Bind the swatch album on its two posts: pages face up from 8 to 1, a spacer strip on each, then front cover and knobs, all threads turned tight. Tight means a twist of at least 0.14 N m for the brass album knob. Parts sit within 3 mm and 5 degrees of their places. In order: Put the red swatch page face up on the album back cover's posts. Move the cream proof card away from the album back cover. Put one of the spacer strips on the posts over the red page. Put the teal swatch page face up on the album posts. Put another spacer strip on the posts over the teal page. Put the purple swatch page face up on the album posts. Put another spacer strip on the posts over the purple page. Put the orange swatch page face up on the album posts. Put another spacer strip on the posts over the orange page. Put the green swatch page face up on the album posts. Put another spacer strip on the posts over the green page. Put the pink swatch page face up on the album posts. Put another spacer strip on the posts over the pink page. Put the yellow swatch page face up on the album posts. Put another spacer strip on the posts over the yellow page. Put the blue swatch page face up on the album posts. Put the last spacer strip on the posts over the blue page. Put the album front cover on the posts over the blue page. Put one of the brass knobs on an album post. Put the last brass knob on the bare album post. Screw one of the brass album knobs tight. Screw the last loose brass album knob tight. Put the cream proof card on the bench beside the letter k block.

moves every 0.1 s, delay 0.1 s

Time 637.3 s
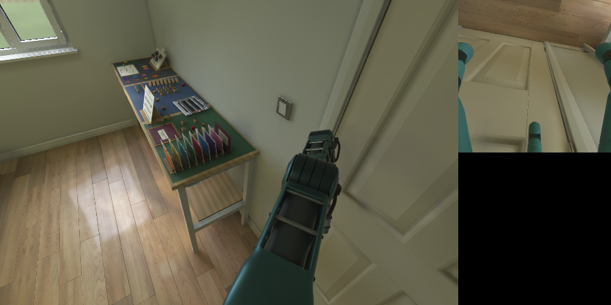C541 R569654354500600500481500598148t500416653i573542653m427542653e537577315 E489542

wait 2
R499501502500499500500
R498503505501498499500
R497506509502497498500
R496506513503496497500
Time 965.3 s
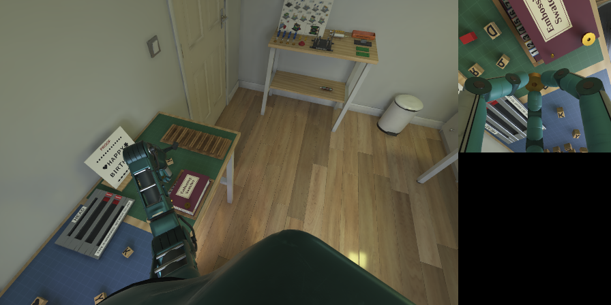C551 R433671354500600500518500402018t500483652i515509652m485509652e465633282 E448552

Rm515489491
Rm515489491
Rt500513494m515489491
Rm515489491
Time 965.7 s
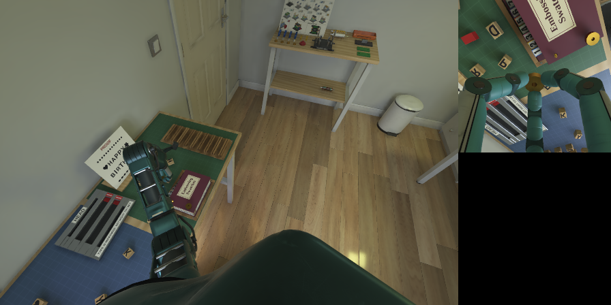C552 R433672354500600500518500402018t500483652i515509652m485509652e467633281 E448552

Rm515489491
Rm515489491
Rm515489491
R500501499m515489491
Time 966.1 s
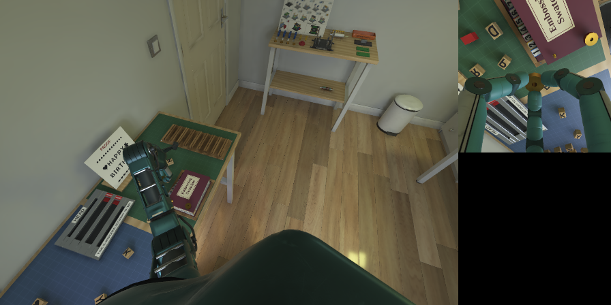C552 R433672354500600500518500402018t500483652i515509652m485509652e467633281 E448552

R505510490m515489491
R510524479m515489491
R512535473m515489491
R511537475m515489491
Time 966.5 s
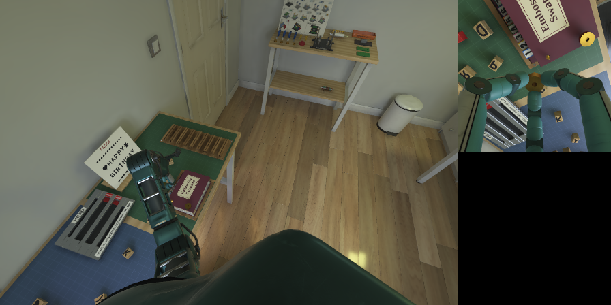C552 R436678349500600500518500402018t500483652i515509652m485509652e468636277 E448552

R507530483m515489491
R504520491i486491493m515489491
R501510497m515489491
Rm515489491
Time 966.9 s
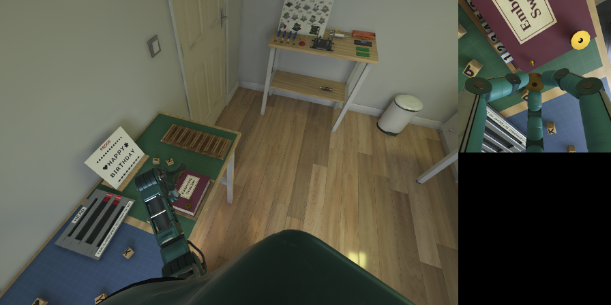C551 R439690343500600500518500402018t500483652i515509652m485509652e473641268 E448552

R500500500i486491492m515489491
Ri486491492m515489491
R500500500i486491492m515489491
R501508503i486491492m515489491
R502517507i486491492m515489491
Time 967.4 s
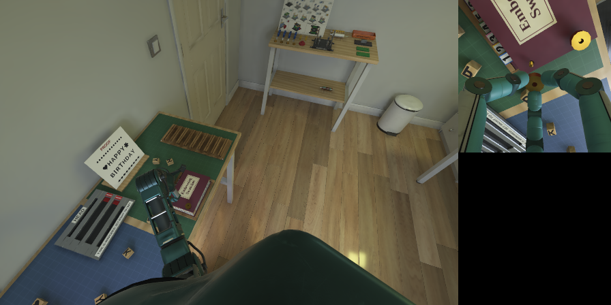C551 R439690342500600500518500402018t500483652i515509652m485509652e473642268 E448552

R502516506i486491492m515489491
R501510503i486491492m515489491
R500505501i486491492m515489491
R500504500i486491492m515489491
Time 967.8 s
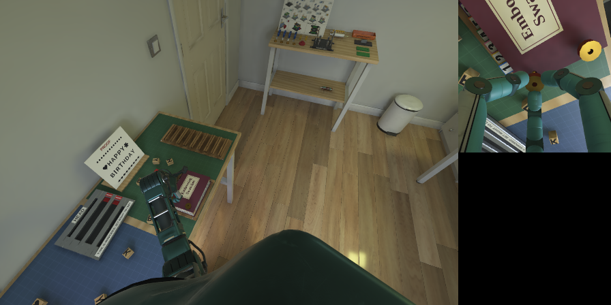C552 R439696344500600500518500402018t500483652i515509652m485509652e473641269 E448552

R500504500i486491492m515489491
R500506500i486491492m515489491
Ri486491492m514489491
Ri486491492m514489492
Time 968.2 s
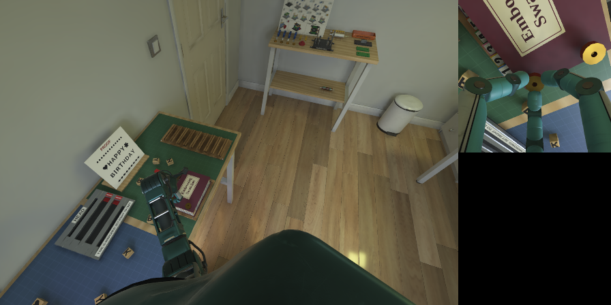C551 R439698345500600500518500402018t500483652i515509652m485509652e473641269 E448552

Ri486491492m515489491
Ri486491492m515489491
R500500499500502500500i486491492m514489491
R500501499500518500500i486491492m514489491
R500501499500539500500i486491492m514489492
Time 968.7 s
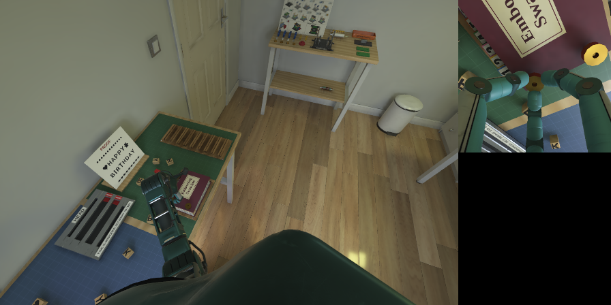C552 R439698345500600500517500401018t500483652i515509652m485509652e473641269 E448552

R500500500500552500500i486491492m514489492
R500500500500555500500t500511495i488492494m512491493
R500500500500538499500t500504498i495497497m505496497
R500500501500516499500t500499500i501500500m500500499
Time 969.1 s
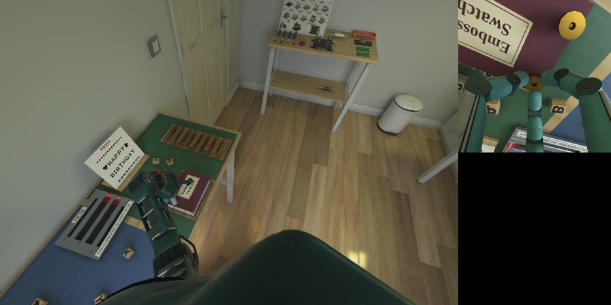C551 R439698345499600500454500411018t500483652i515509652m485509652e467638273 E448552

R500500500500503500500t500499500m499500500
Rt500498500i501501500m499501500
R500500500t500498500i502501500m499501500
Rt500495500i504502500m497502500
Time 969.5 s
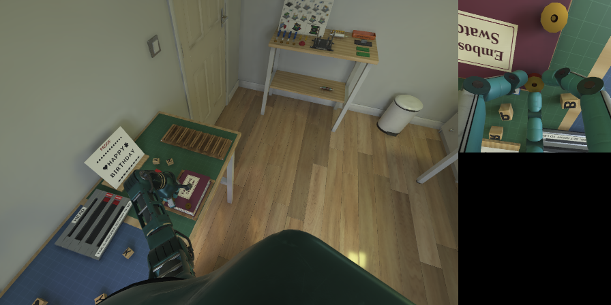C551 R439698345500600500441500419022t500481652i517510652m483510652e465636275 E448552

Ri504502500m496503500
hold
Rt500498500m498501500
hold
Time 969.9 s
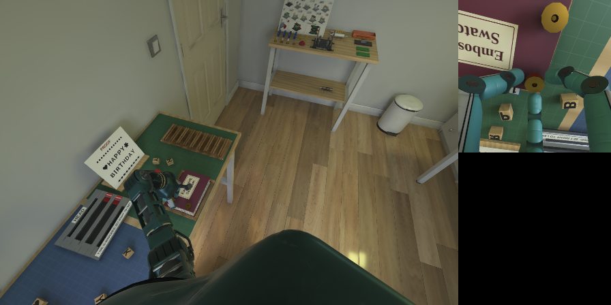C552 R439698345500600500441500419031t500476652i520512652m479512652e465636275 E448552

hold
R500500500497482501500t500501500m501500500
R500500501495463502500t500503499i496498499m504498499
R501500501495454502500t500501500i499500500m501500500
R501501501495454502500t500503499i496498499m504498499
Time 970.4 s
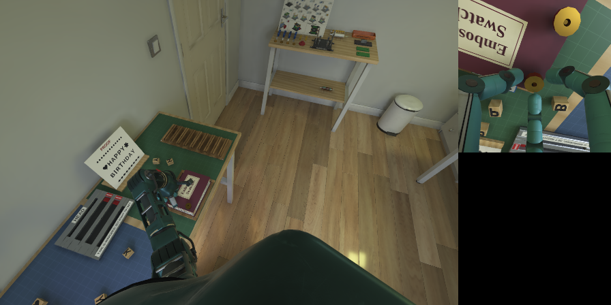C552 R439698345499600496464496407031t500476652i521512652m479512652e468637274 E448552

R501502500494459501500t500501501i499500501m501499501
R500501501495466500500t500504501i497498501m503498501
R500500501497480499500i497498501m503498501
R500500500t500505500i496497500m505497500
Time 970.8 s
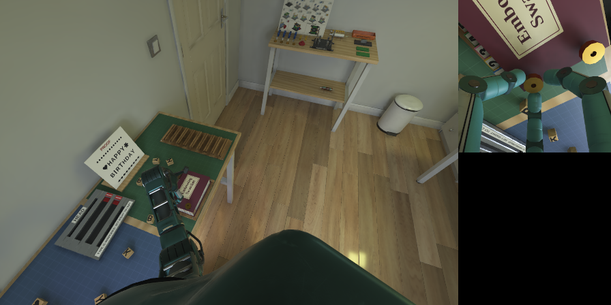C551 R439699345502599488521488403026t500479652i518511652m482510653e471638275 E448552

R500500500500499500500i495497500m505497500
R501500499500504500500t500503499i496498498m504497498
R501500499500524500500t500508496i490494494m510494494
R501501499499546500500t500513493i484491490m516491489
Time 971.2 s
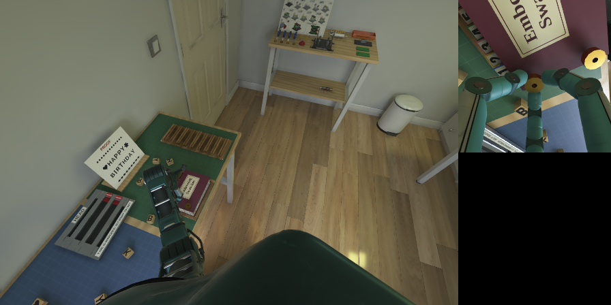C551 R439699345503599488526487404021t500481653i516509654m484509654e471638276 E448552

R501500500500558500500t500515493i484491491m517490490
R501500500500561500500
R501499499500560500500t500513494
R501499499500561500500
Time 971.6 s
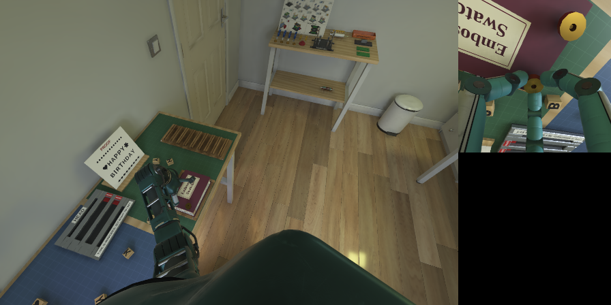C552 R440699344493599488454486412018t500482652i515508652m485509652e467635278 E448552

R501499500500561499500m517490490
R501499500500560499500
R500499500500560500500
R500499499500561500500
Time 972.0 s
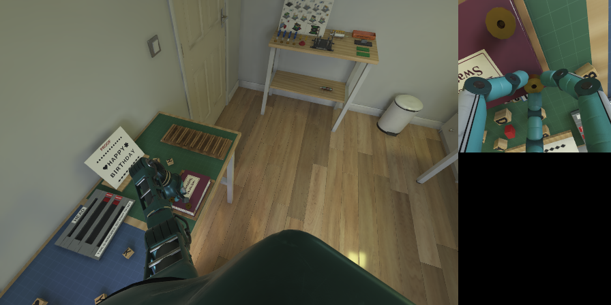C552 R440699344487599498403487479018t500482652i515508652m484509653e463629285 E448552

R500499500499561501500
R500499500499560501500
R500499500500560501500
R500499500500561501500
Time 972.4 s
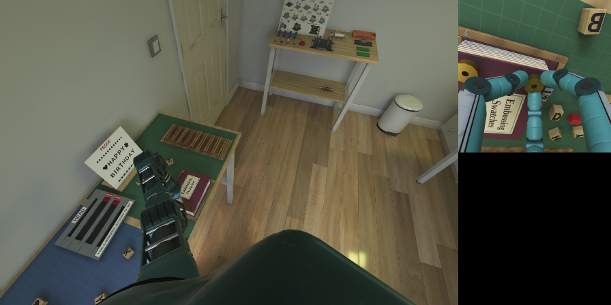C552 R440699344490599508421487560018t500482652i515508652m485509652e461621294 E448552

R500499500500561501500
R500499500500561501500
R500499500500561501500
R500499500500561501500
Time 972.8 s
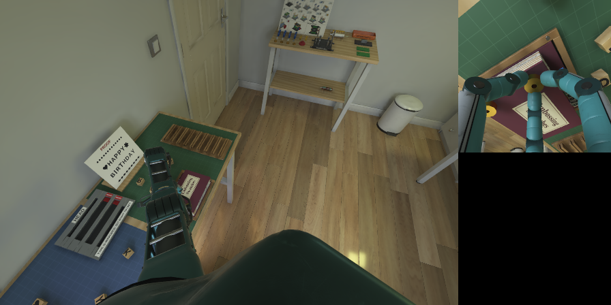C552 R440699344500599514495486599018t500482652i515509652m485509652e464620296 E448552

R500500500500561502500
R500500500500558502500
R500499499500538501500
R500499499501515501500
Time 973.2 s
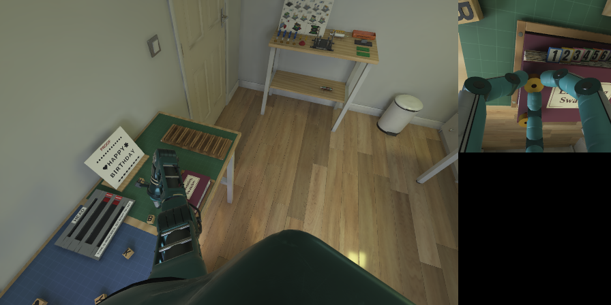C552 R440699344510599509571487569018t500482652i515509652m485509652e470627291 E448552

hold
hold
R500499499501524501500
R500499500500549500500
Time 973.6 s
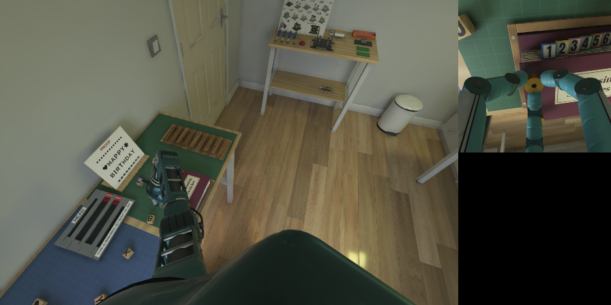C552 R440699344511599508580487559018t500482652i515509652m485509652e470628289 E448552

R500499500500560500500
R500499500501561501500
R500499500502561501500
R500499500501559500500
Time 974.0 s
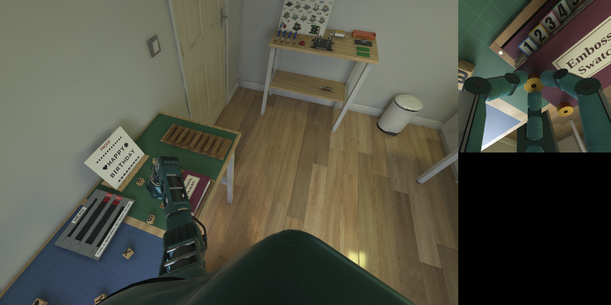C552 R440699344514599497598486488018t500482652i515509652m485509652e473634282 E448552

R500499500501554500500
R500499500502545501500t500510496i488493494m512492494
R500499500502527501500t500503499i496498498m504497498
Rt500499500i501500500m499500500
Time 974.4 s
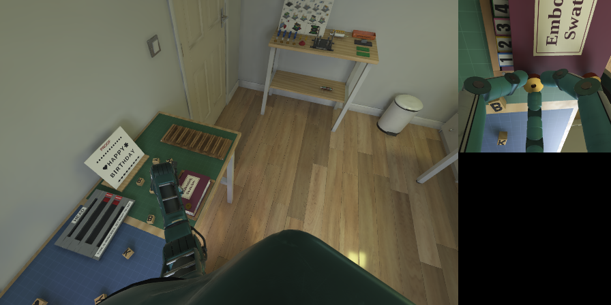C552 R440699344508599489562486423018t500481652i515508652m485509652e473637276 E448552

Rt500499500i501501500
Rt500498500i502501500m499501500
Rt500498499m498501499
Rt500495499i505503499m495503499
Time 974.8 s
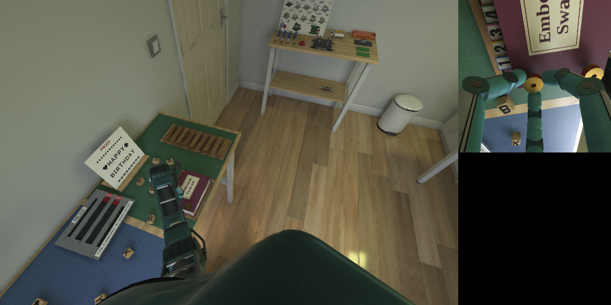C552 R440699345507599489555487418023t500479653i517510653m483510653e472638276 E448552

Ri505503500m495503500
Rt500497500
R500500500500499500500
R499499500500493500500
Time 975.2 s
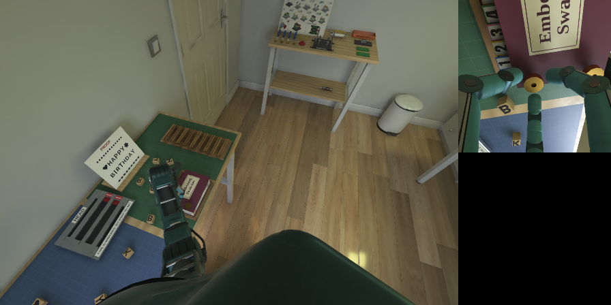C552 R440699345507599489556487418033t500475652i521512652m479512652e472638276 E448552

R499499500500484500500
R500499500500467500500
R500500500500451500500
R500500500500442500500
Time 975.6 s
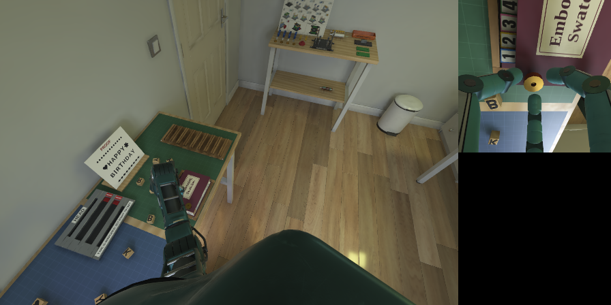C551 R440699345511599492580487441034t500474652i522513653m478513653e473637277 E448552

R500500500500441500500
R500500500500441500500
R500500500500441500500
R500500500500440500500
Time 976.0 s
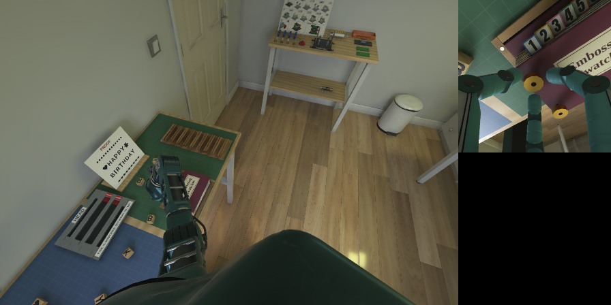C552 R440699344513599503597486522034t500474652i522513653m478513653e472633284 E448552

R500500500500441500500
R500500500499441500500
R501499500499441500500
R501499500500441500500
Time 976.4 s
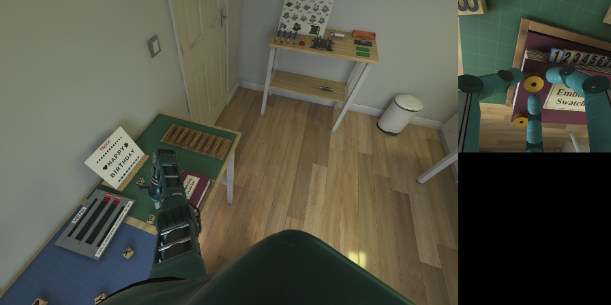C552 R440699345507599512547487587034t500474652i522513653m478513653e468626292 E448552

R500500499500441500500
R500500499500441500500
R500499500499441500500
R500499501500441500500
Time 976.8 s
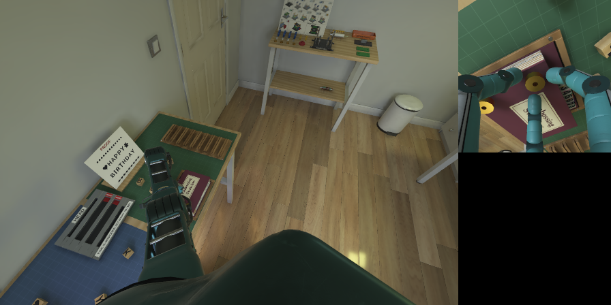C552 R440699345495599513466486593034t500474652i522513653m478513653e463620296 E448552

R500500500500444499500
R501501499500465499500
R500499499500486499500
R500500500500498500500
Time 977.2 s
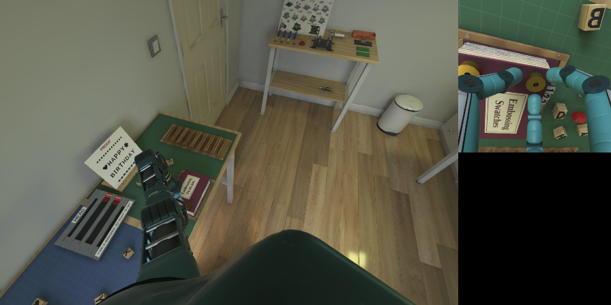C551 R440699345489599507417487555034t500474652i522513653m478513653e461621294 E448552

hold
hold
R499500501500477500500
R499500501500453500500
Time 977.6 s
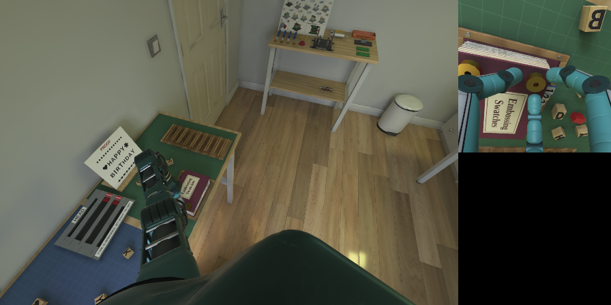C552 R440699345489599507416487552034t500474652i522513653m478513653e461621294 E448552

R500500500500442500500
R500499500501441500500
R500500500500441500500
R500500500500441500500t500502500i499499500m501499500
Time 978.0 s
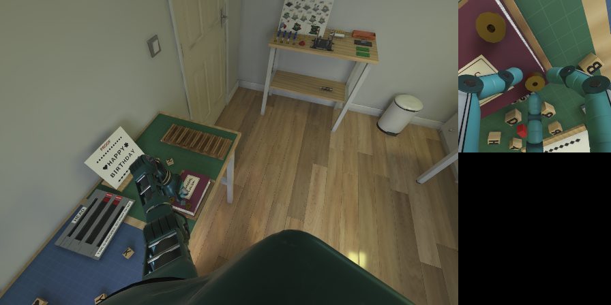C551 R440699345487599496405487473034t500474652i522513653m478513653e462628287 E448552

R500500500500440500500t500503499i495497498m505497498
R500501500500441500500t500501500i499499500m501499500
R500501500501441500500
R500501500501443500500t500501501i499500501m501500501
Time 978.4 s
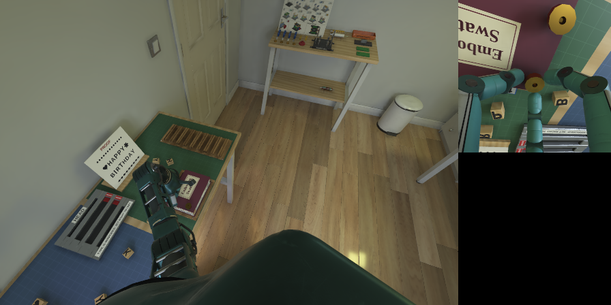C552 R440699345495599487458486410029t500476652i519511652m481511652e466634279 E448552

R500501500500448500500t500504500i496498500m504498500
R500500500500458500500t500504500
R500500501501475501500t500505500i495497500m505497500
Rt500504500i496498500m501500500
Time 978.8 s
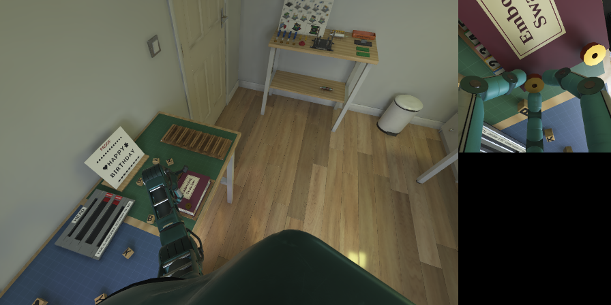C552 R439699345503599487524487404023t500480652i517510652m483510653e470637276 E448552

R501500500500498500500t500504500i500500499
R501500500500504500500t500501500i498499499m503498499
R501501499499524500500t500505498i492495496m510494496
R502501499499546500500t500510495i485492493m516491492
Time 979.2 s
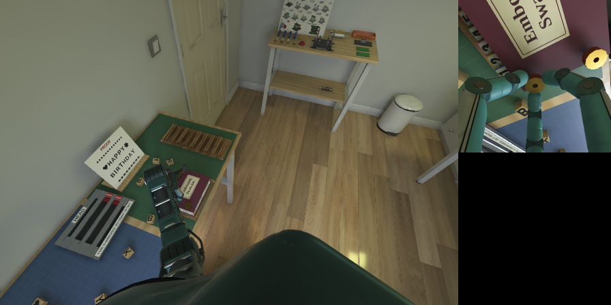C551 R440699345502599488522487403022t500482653i516509653m483510653e471638276 E448552

R502500499499558499500t500509495i487493494m513492493
R502500499500560499500t500510495i487493493m514492492
R501500499500561499500t500511494i485492492m516491491
R501500499500561500500t500512494i484491491m517490490
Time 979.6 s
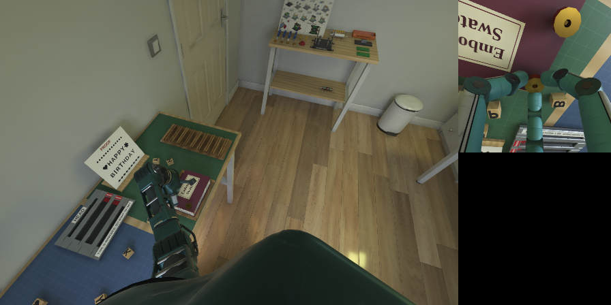C552 R440699345492599489445487418019t500482652i515509652m484509652e467635278 E448552

R501499499500561500500
R500499499500560500500m517490491
R500499499500560499500
R500499499499560500500
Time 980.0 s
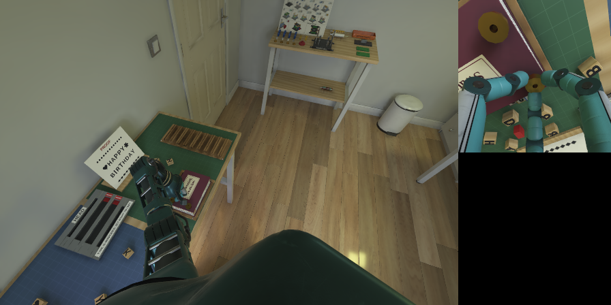C552 R440699345486599499402486489018t500483652i515509652m485509652e462629286 E448552

R500499500499561500500
R500499500500561500500
R499499500500560500500
R499499500500560500500
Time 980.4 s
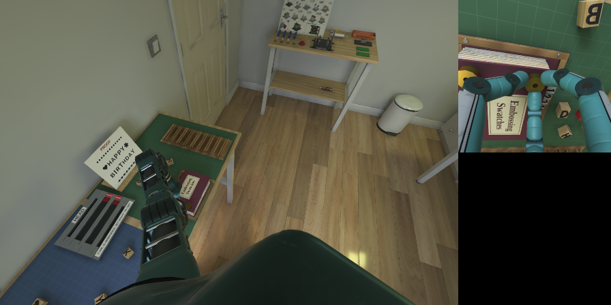C552 R440699344491599509429487569018t500483652i515509652m485509652e461621294 E448552

R499499500500560500500
R499499501500560500500
R500499501500561500500
R500499501501561501500
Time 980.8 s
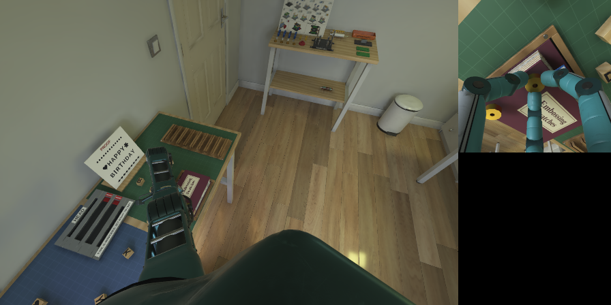C552 R439699344502599513506487599018t500483652i515509652m485509652e464620297 E448552

R500499502501561501500
R500499502500560501500
R500499502500561500500
R501499502501561500500
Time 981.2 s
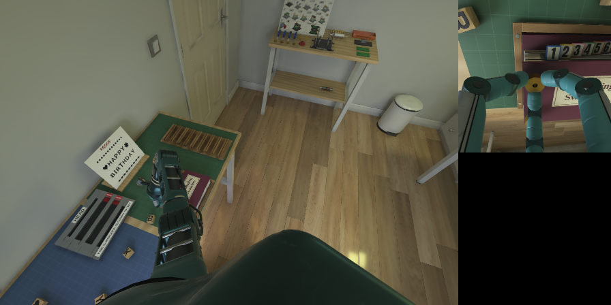C552 R439699345511599507579487559018t500483652i515509652m485509652e470627291 E448552

R501499501501561500500
R501499501501561500500
R502499501501560499500
R502499501502559499500
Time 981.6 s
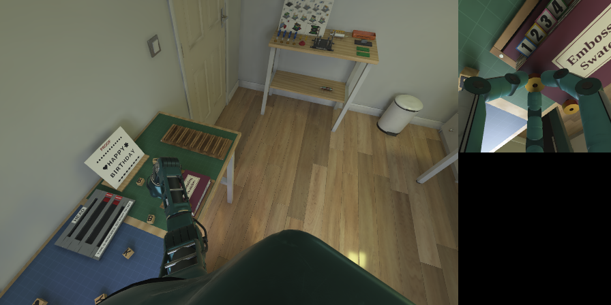C552 R439699344513599495596487477018t500483652i515509652m485509652e473634282 E448552

R502499501502554499500
R502499501502544500500t500509496i488492493m512493493
R501499500501526500500t500503499i496497498m504498498
R501499500501511499500t500499500i501500500m499500500
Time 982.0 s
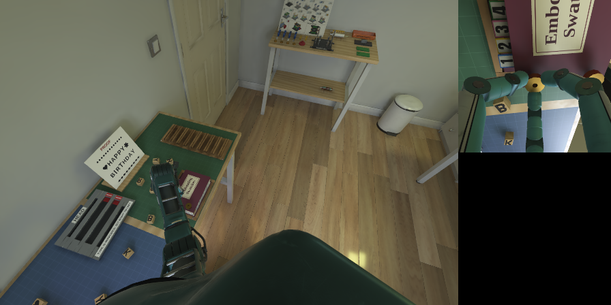C552 R439699345507599489559487420019t500482652i515509652m485509652e473637277 E448552

Rt500499500
Rt500498500i501501500m499501500
Rt500498500i502501500m498501500
Rt500495500i506503500m494503500
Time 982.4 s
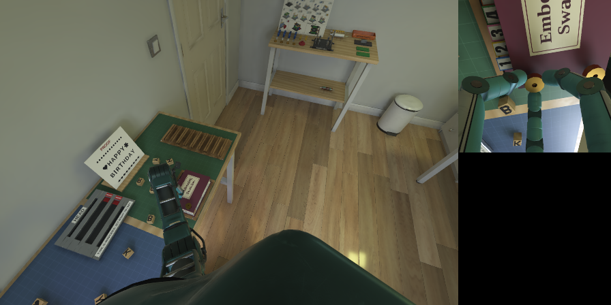C552 R439699345507599489555487417023t500480652i517510653m483510653e472637276 E448552

Rt500494500
Rt500496500
R500500500500499500500
R500500500500493500500
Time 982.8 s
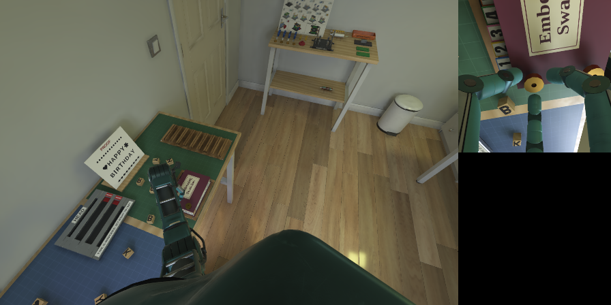C552 R439699345507599489555487418035t500474652i522513653m478513653e472637276 E448552

R500499500500483500500
R500499500500466500500m500500499
R500500500500451500500
R499500500500443500500
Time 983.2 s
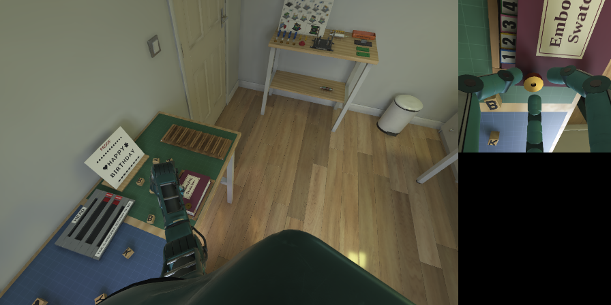C551 R440699345511599492580487441035t500474652i522513653m477513653e473637278 E448552

R499500500500440500500
R500500500500440500500
R500500500500441500500
R500500500499441501500
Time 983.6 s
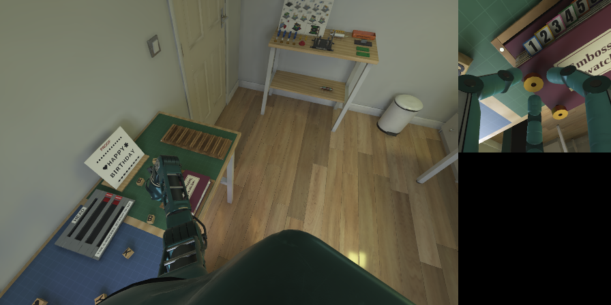C552 R440699345513599503597486522035t500474652i522513653m477513652e472633284 E448552

R500500500499441500500
R501500500500441500500
R501499499500441500500
R500499499500441500500
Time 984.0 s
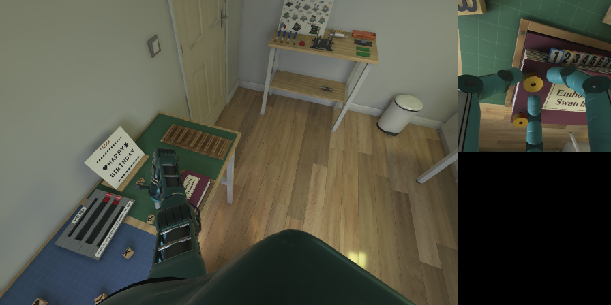C552 R440699345506599512547486587035t500474652i522513653m477513652e468625293 E448552

R500499500500441500500
R500500500500441500500
R500500500499441500500
R500500500500441499500
